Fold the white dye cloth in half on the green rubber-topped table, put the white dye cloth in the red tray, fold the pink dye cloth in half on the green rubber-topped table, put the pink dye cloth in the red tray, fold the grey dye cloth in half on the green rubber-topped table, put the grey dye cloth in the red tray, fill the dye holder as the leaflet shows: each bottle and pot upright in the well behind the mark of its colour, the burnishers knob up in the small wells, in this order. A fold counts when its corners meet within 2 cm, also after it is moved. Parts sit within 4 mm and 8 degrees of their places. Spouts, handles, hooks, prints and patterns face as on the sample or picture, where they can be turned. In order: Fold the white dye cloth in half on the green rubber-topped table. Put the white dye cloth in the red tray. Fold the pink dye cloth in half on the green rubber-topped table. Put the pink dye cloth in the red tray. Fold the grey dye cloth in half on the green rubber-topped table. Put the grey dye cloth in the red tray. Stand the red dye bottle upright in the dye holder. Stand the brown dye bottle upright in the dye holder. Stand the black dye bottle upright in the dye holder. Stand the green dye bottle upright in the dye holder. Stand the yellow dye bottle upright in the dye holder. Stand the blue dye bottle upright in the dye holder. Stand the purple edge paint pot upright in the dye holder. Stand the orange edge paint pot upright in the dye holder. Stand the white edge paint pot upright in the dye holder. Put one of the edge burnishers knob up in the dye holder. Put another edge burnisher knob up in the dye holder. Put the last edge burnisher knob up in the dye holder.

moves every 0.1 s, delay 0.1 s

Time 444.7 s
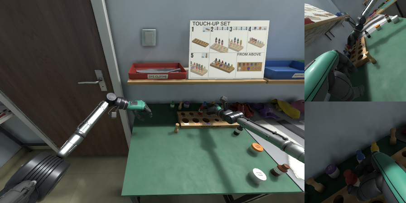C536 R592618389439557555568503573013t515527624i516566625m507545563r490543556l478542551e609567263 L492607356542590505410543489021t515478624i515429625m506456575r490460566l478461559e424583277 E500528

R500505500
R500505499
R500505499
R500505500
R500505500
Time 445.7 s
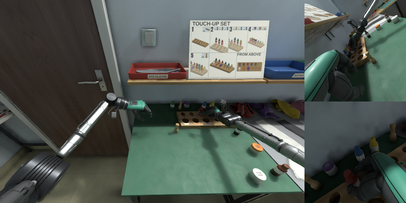C536 R592622389439557555568503573013t515528624i515566625m507545563r490543556l478542551e608568265 L492607356542590505410543489021t515478624i515429625m506456575r490460566l478461559e424583277 E500528

hold
R500500500
hold
hold
hold
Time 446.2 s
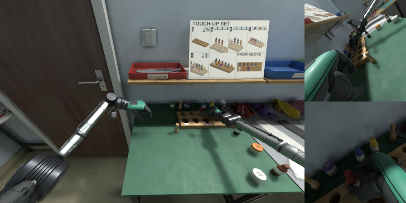C536 R592622389439557555568503573013t515528624i515566625m507545563r490543556l478542551e608568264 L492607356542590505410543489021t515478624i515429625m506456575r490460566l478461559e424583277 E500528

Rt502517495i503484496
Rt501508498i501493498
Rt500499500i499500500
Ri500501500
Rt500498500i500501500
Rt500498500i500502500
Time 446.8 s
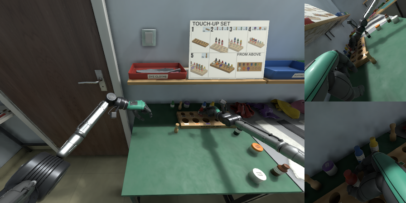C536 R592622389439557555568503573015t515526624i515568625m507545563r490543556l478542551e608568265 L492607356542590505410543489021t515478624i515429625m506456575r490460566l478461559e424583277 E500528

Rt500497500i500504500
Rt500492500i500508500m500499505r500499504l500498504
Ri500506500m500499506l500499503
Ri500504500m500500506r500498507l501498506
Rt500498500m499500506r500499503l501500503
